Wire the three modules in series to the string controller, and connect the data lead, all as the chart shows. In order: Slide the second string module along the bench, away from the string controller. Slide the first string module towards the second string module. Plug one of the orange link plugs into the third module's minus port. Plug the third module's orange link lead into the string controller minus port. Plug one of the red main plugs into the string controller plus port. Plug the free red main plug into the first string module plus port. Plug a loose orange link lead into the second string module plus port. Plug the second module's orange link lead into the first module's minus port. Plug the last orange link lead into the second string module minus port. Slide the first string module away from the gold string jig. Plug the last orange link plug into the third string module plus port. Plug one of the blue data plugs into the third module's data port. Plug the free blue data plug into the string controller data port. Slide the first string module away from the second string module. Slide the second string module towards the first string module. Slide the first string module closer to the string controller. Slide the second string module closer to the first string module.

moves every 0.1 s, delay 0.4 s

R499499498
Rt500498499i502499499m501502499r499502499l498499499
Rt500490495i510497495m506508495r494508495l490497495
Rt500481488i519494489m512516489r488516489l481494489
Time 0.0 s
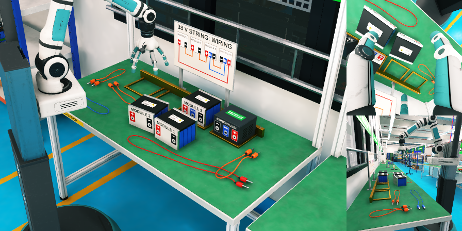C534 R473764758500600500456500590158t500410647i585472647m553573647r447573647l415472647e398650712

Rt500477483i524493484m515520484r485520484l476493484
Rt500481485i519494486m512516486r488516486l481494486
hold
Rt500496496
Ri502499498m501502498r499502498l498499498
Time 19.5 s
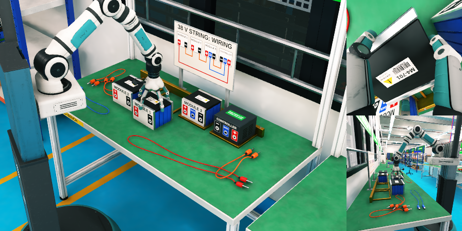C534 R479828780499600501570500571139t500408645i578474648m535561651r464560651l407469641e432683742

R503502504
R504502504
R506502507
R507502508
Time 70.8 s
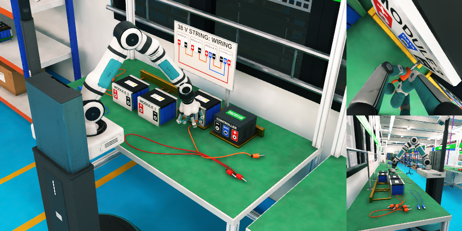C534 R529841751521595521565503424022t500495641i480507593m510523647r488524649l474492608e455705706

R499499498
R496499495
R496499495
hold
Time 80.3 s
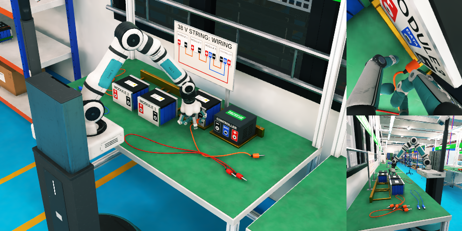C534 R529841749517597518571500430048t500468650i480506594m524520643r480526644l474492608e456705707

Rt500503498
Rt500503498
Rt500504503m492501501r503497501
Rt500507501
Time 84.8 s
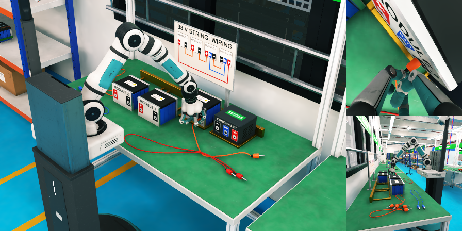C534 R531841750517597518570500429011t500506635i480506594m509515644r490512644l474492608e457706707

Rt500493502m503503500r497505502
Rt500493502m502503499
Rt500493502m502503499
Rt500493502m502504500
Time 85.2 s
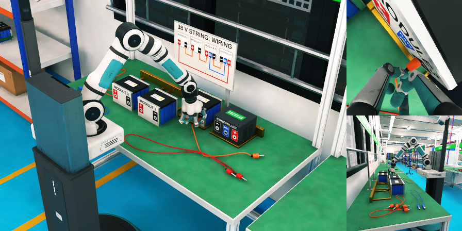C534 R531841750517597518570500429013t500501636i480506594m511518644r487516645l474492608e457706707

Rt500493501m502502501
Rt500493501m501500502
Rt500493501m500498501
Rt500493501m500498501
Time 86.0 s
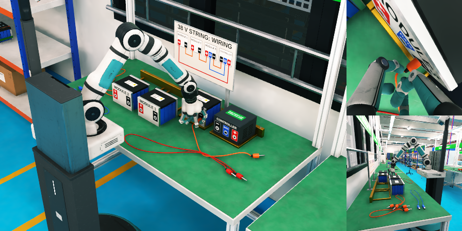C534 R531841750517597518570500429028t500486639i480506594m515522645r485521647l474492608e457706707

R517469469499506500500t500499502
R534481463499508499500
R546494460499510499500t500501499
R552501459498511499500
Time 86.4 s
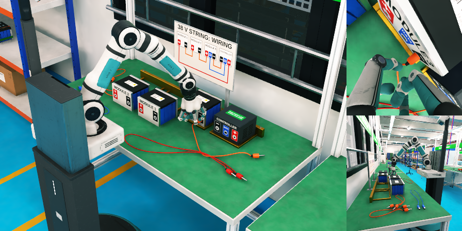C534 R530834747517597518570500428032t500481640i480506594m515521646r485521647l474492608e453703705

R552501459498511499500
R551500459498511499500
R551500459498511499500
R551500460498511499500t500499501
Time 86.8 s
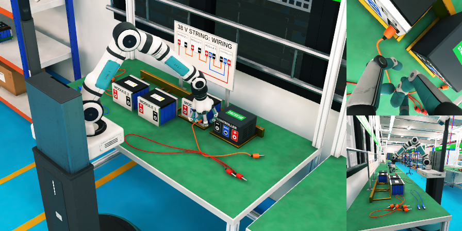C534 R546827731520597514560499420032t500481641i480506594m515521646r485521647l474492608e455703699

R551500461498511498500
R549500462499511498500t500498502
R545500464499510499500t500499501
R534500472498507499500t500501499
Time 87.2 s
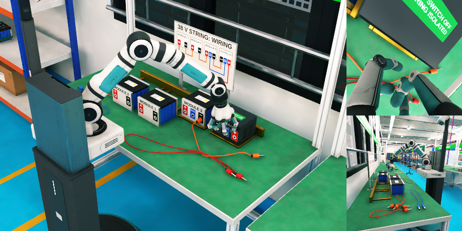C534 R569828712522597508546497411031t500481640i480506594m515521646r485521647l474492608e468711694

R522499482498505499500
R510498492
R503498498500501499500
R499499500
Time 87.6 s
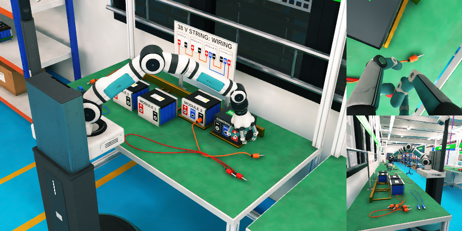C534 R588828698524597503533495406032t500479641i480506594m515521646r485521647l474492608e480724689

Rt500499501
hold
Rt500498502
R498499501
R498498502t500501499
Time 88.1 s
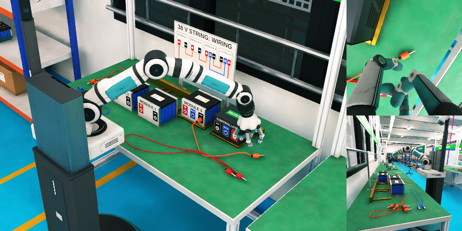C534 R594828693525597501528493404031t500481640i480506594m515521646r485521647l474492608e484729688

hold
hold
hold
R502510500500506500500t500498502
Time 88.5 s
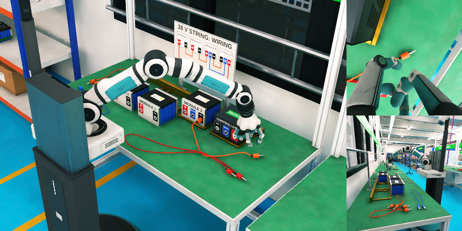C534 R594828693525597501528493404033t500479642i480506594m515521646r485521647l474492608e484729688

R505522500500511500500
R507529500500514499500t500497503
R508529500500514499500
R506525500500509499500t500497502
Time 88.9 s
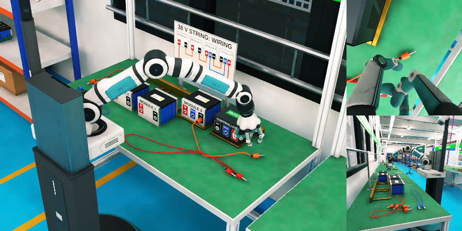C534 R594828693525597500527493404031t500481640i480506594m515521646r485521647l474492608e484728688

R504521499t500497502
R503517499500501500500t500498502
R503514499t500498502
R501508499
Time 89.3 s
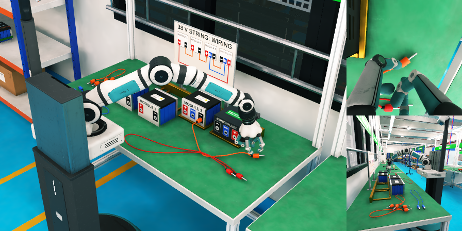C534 R598841693524597495508493401033t500478643i480506594m515521646r485521647l474492608e489737689

Rt500498501
R499499500r499502500
Rr498503501
Rt500510500m496494500
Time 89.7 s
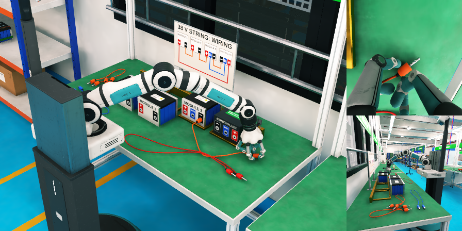C534 R599849693524597495506493400035t500475646i480506594m515521646r485521647l474492608e492743690

Rt500510502m493491497r505494500
Rt500511501m492489496
Rt500512499m492489494r504494500
Rt500513498m492488493
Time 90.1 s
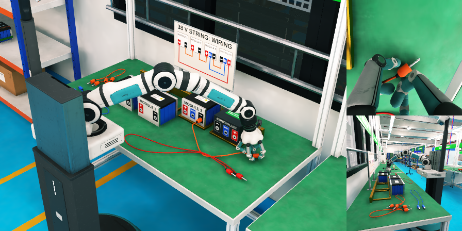C534 R600849692524597495506493400036t500474646i480506594m515521646r485521646l474492608e492744690

Rt500515496m492487491r501498500
Rt500520492r502496500
Rt500527484m494486491
Rt500532477m496486492
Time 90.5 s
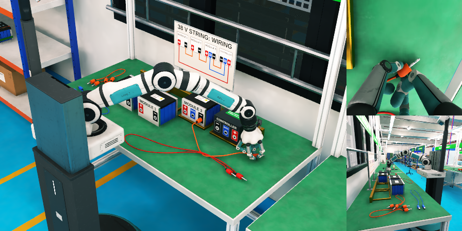C534 R600849693525597495506493400020t500484649i480506594m509515645r489516647l474492608e492744690

Rt500531477r501494498
Rt500531476m496483491
Rt500530475r500489497
hold
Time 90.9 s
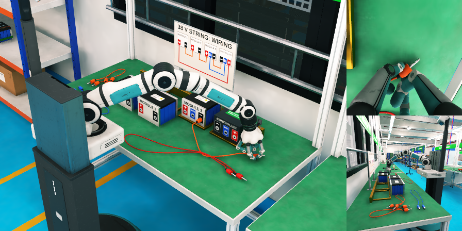C534 R600848693525597495506494400019t500488649i480506594m508517645r489519649l474492608e492744690

hold
hold
hold
R498490499
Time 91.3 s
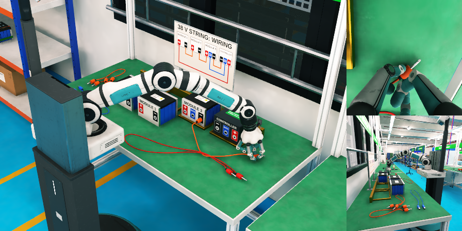C534 R600848693525597495506493400021t500492647i480506594m508521646r489522650l474492608e492744690

R496477500501499500500
R486463506501495499500t500504497
R472458513501491500500t500506496
R461459519501488500500t500509493r502486496
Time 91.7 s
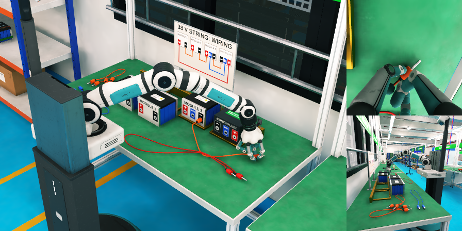C534 R599848693524597495506493400022t500495644i480506594m508524647r488524651l474492608e492744690

R454466522502486500500t500518488m496481491r502490497
R450475525502484500500t500523485m496484492
R447484526502483501500t500525483r503491497
R445495527502482502500
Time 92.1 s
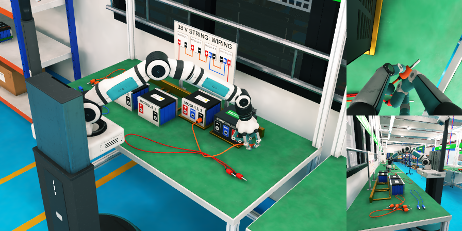C534 R592833697525597498515494401020t500490647i480506594m508519646r487520650l474492608e486731690

R445504527503482502500
R447513526503483501500
R450519526502484501500
R461525526501486501500
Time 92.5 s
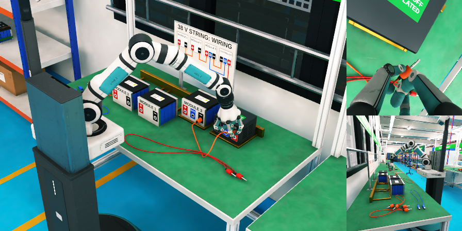C534 R570824708525597507539497408021t500493646i480506594m508521646r488522651l474492608e470712692

R476527526501489501500
R493523521501494501500
R505516514501498501500
R506507506
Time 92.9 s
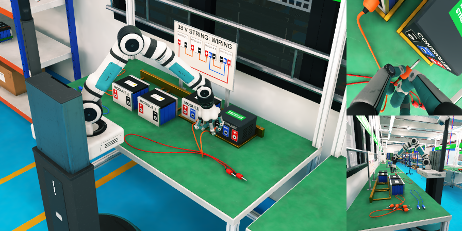C534 R548831720521597516560500420021t500494646i480506594m508522646r488523651l474492608e459705694

R502501501
hold
hold
hold
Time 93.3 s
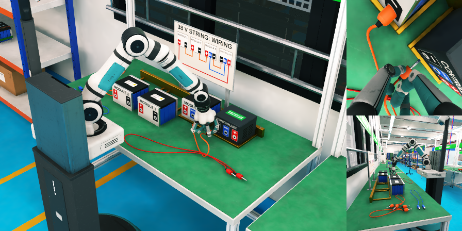C534 R546840728518597518567501425021t500494646i480506594m508522646r488523651l474492608e463708698

hold
R500499499
R500499498
hold
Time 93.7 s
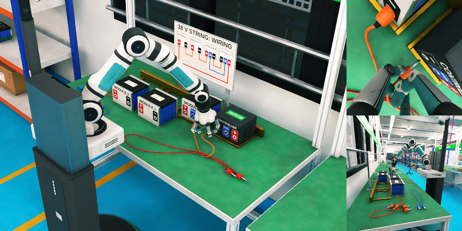C534 R546840728518597518567501425021t500494646i480506594m508522646r488523651l474492608e464708698

hold
hold
hold
R499500501502499498500
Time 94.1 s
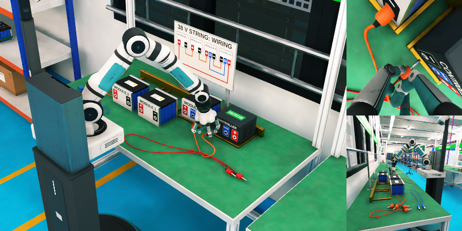C534 R546840728518597518566501425021t500494646i480506594m508522646r488523651l474492608e464709698

R500500502503497496500
R501499502504497495500
R501499503504497495500
R501499503503498496500
R502499503
R503499503
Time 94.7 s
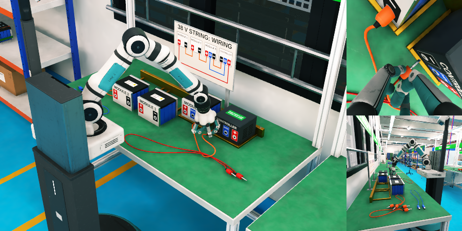C534 R546840729521596521568501427021t500494646i480506594m508522646r488523651l474492608e463708698

R504499504
R503499504
R505498505
R499499499
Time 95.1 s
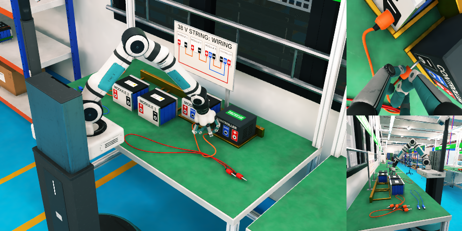C534 R547840730525593525570501429021t500494646i480506594m508522646r488523651l474492608e463708697

R499498498t500506496
Rt500510493r502488496
Rt500514489
Rt500518487
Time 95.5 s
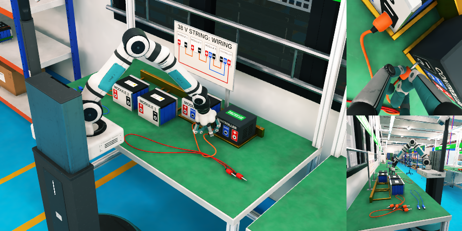C534 R548840731524594525570501429022t500495645i480506594m506523646r486524652l474492608e464709698

Rt500522485
Rt500525482m497483492
R497499497
R493499494
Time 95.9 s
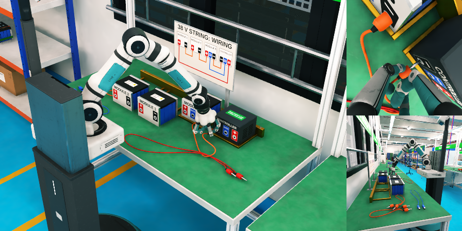C534 R548840731525593525570501429021t500491647i480506594m506520646r486521651l474492608e464708698

R493499493
hold
hold
hold
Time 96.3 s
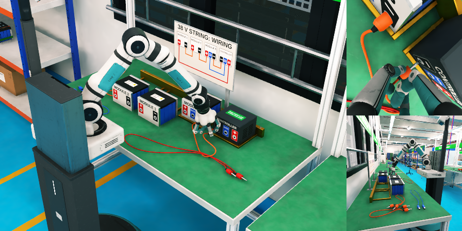C534 R548840731525593525570501429021t500494645i480506594m507522646r486523651l474492608e463708697

R500499500499500501500
R501499501497500503500
R502499502496501504500
R503499502496502504500
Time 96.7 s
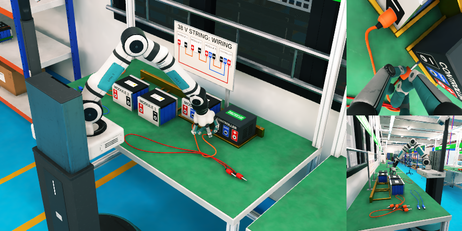C534 R546840729525593525570501429022t500495645i480506594m507523647r486523652l474492608e462707697

R503499503497501503500
R503499503
R503498503
R502499503
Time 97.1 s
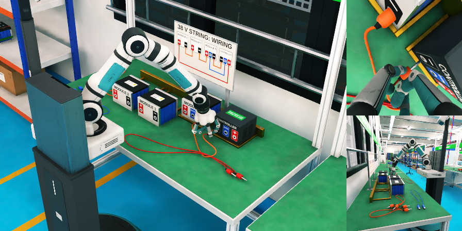C534 R547840730522595522570501428022t500495645i480506594m507523647r486523652l474492608e463708698

R503499503
R504499504
R503499504
R502499503
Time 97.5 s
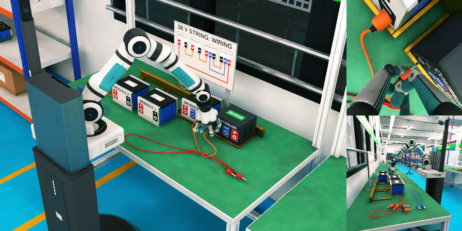C534 R548840731519596519569501428022t500495645i480506594m507523647r486523652l474492608e465710699

R503499503
R504499504
R505499505
hold
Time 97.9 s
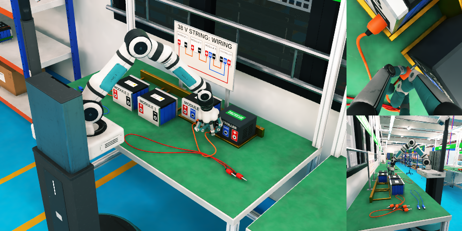C534 R550840733519596519569501428022t500496645i480506594m506524647r486524652l474492608e466711700

hold
R500499499
hold
hold
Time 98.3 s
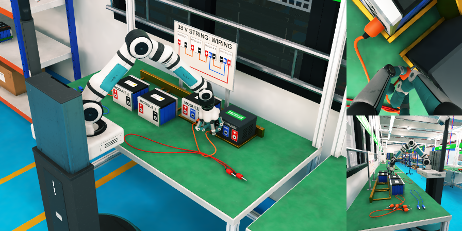C534 R551840734519596519569501427022t500496644i480506594m506524646r485524652l474492608e467712701

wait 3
R496499496
R493499492
R493500493
R496499496
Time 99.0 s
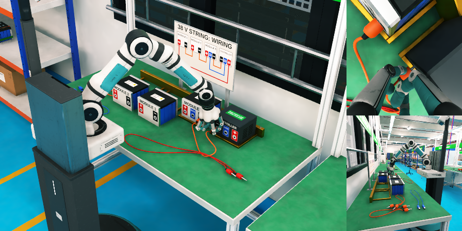C534 R551840734519596519569501427022t500496644i480506594m506524647r485524652l474492608e467711701

hold
hold
hold
hold
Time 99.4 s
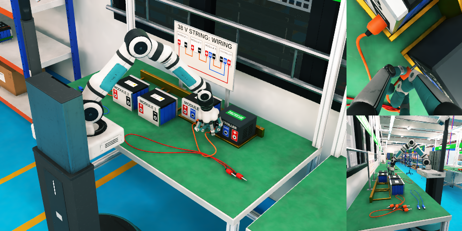C534 R550840733519596519569500428022t500496644i480506594m506524647r485524652l474492608e466710700

R494499496502498498500
R490499492504496495500
R489499491505496494500
R491499492504496495500
R495499495
hold
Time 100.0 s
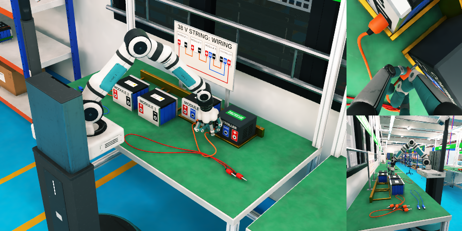C534 R549840732520596520570501428022t500496644i480506594m506524647r485524652l474492608e465710699

hold
R499499500500500499500
R500499501500499498500
R502499502500498497500
